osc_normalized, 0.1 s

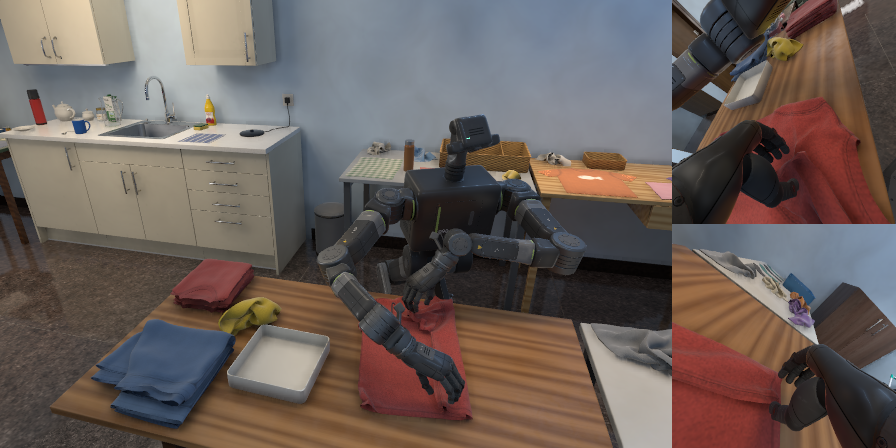R 657 -253 57, 11 21 -97, 47 85 24, 36, tips 15 22 124, 21 72 125, 4 72 125, -13 73 122, -27 74 109. L 324 -196 62, -1 1 -100, -14 99 1, 38, tips 15 -20 124, 21 -73 125, 4 -73 125, -13 -74 122, -28 -75 109. Base. Camera 1381 -599 843, -90 13 -42, 16 99 -2

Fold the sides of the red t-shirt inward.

[-0.078, -0.025, 0.038, -0.020, 0.015, -0.004, 0.20, -0.001, -0.008, 0.000, 0.000, 0.009, 0.000, 0.000, 0.000, 0.000, 0.000, 0.000, 0.000, 0.000, 0.012, 0.000, 0.069, 0.086, 0.037, 0.000, 0.000, 0.092, 0.21, 0.000, 0.000, 0.000, 0.000, 0.000, 0.000, 0.000, 0.000, 0.000, 0.000, 0.000, 0.000, 0.000, 0.000, 0.000, 0.000, 0.000, 0.000]
